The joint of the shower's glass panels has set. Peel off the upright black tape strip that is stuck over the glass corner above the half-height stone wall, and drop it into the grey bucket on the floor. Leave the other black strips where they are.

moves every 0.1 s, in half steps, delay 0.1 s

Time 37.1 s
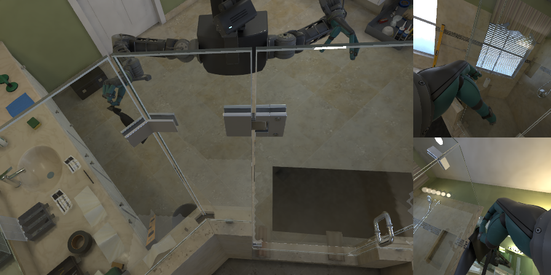C561 R381718407478531408484405472000t518541607i519552609m507545563r490543555e357762533 L603734461463556426417516553096t515512623i521394624m504394625r487393622e629784558

hold
hold
hold
R501514498503502499500
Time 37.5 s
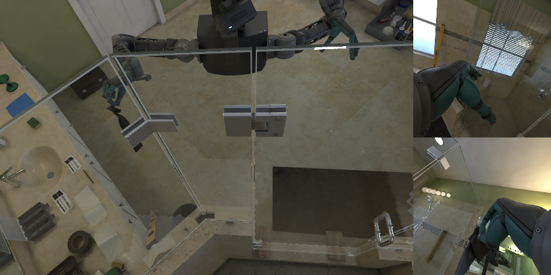C561 R381718407478531408484405472000t518541607i519552609m507545563r490543555e357762533 L603734461463556426417516553096t515512623i521394624m504394625r487393622e629784558

R504534495507502498500
R507560492512504496500
R505584491517506493500
R508598490520506492500
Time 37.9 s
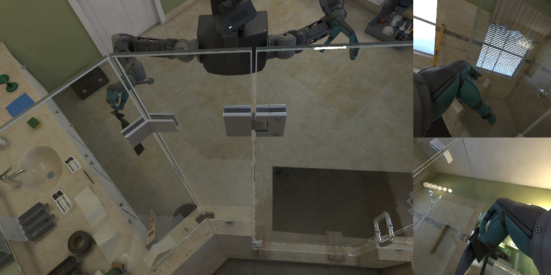C561 R382731406476539411480409465000t518541607i519552609m507545563r490543555e357761534 L603734461463556426417516553096t515512623i521394624m504394625r487393622e629784558

R508602488520506492500
R511604487520504490500
R510604489522504491500
R508606488522506492500
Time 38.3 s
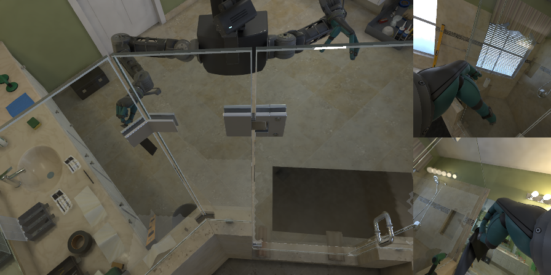C561 R384754403476554419472417452000t518541607i519552609m507545563r490543555e357763532 L603734461463556426417516553096t515512623i521394624m504394625r487393622e629784558

R508604488520506492500
R509604486520506490500
R509604486522506491500
R508604488522506492500
